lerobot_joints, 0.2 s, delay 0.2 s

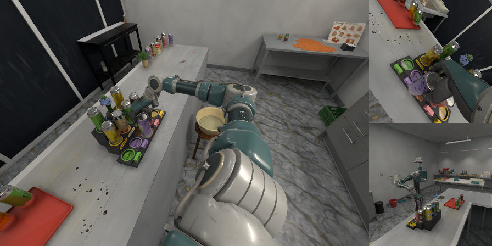R joints 28 75 -31 90 97 -56 -36, 519 -399 198, 0 0 -100, 80 60 0, 49, tips 14 16 124, 24 80 125, 6 80 125, -11 42 56, -22 42 51. Torso joints 892. Base. Head -60 47. Camera 93 -76 713, 34 -59 -74, -87 -50 0
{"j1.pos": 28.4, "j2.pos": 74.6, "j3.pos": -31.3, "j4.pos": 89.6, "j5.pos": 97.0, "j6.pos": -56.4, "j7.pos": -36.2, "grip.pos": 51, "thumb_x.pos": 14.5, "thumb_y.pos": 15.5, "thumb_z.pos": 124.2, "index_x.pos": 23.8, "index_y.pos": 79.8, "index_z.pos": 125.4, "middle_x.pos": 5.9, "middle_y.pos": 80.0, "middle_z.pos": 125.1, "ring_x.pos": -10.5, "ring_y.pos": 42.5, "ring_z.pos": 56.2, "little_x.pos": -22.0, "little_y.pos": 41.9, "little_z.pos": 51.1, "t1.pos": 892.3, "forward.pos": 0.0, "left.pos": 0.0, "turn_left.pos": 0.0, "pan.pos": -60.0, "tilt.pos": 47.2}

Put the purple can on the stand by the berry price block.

{"j1.pos": 35.8, "j2.pos": 63.6, "j3.pos": -36.1, "j4.pos": 88.2, "j5.pos": 79.4, "j6.pos": -56.0, "j7.pos": -18.7, "grip.pos": 36, "thumb_x.pos": 16.0, "thumb_y.pos": 37.0, "thumb_z.pos": 120.1, "index_x.pos": 22.6, "index_y.pos": 67.9, "index_z.pos": 124.0, "middle_x.pos": 5.9, "middle_y.pos": 69.8, "middle_z.pos": 122.8, "ring_x.pos": -10.2, "ring_y.pos": 42.3, "ring_z.pos": 56.2, "little_x.pos": -21.5, "little_y.pos": 41.5, "little_z.pos": 51.2, "t1.pos": 892.5, "forward.pos": 0.1, "left.pos": 0.0, "turn_left.pos": 0.0, "pan.pos": -60.0, "tilt.pos": 47.2}
